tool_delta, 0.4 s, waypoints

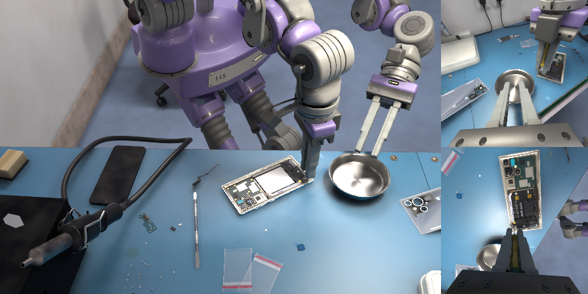R 125 567 508, 0 100 0, -24 0 97, 11. L 235 539 525, -45 54 -71, -84 0 54, 18. Camera 1365, -5 70 71, 100 7 0

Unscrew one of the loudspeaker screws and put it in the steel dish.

R500500500500500612489 L500500500
